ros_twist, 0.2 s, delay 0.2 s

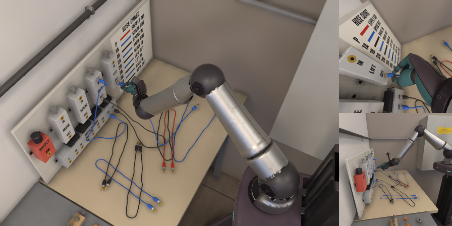R 682 -357 188, 89 -25 -39, -34 -92 -21, 0, tips 13 37 124, 16 56 126, 6 43 68, -10 41 61, -22 40 55. Base. Camera 245 508 1280, 16 -57 -80, -96 -27 0

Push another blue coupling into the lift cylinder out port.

twist: {linear: {x: 0.000, y: 0.000, z: 0.000}, angular: {x: 0.00, y: 0.00, z: 0.00}}
gripper: {position: 0.000}
thumb: {thumb_x: 0.000, thumb_y: 0.000, thumb_z: 0.000}
index: {index_x: 0.000, index_y: 0.000, index_z: 0.000}
middle: {middle_x: 0.000, middle_y: 0.000, middle_z: 0.000}
ring: {ring_x: 0.000, ring_y: 0.000, ring_z: 0.000}
little: {little_x: 0.000, little_y: 0.000, little_z: 0.000}
cmd_vel: {linear: {x: 0.000, y: 0.000}, angular: {z: 0.00}}
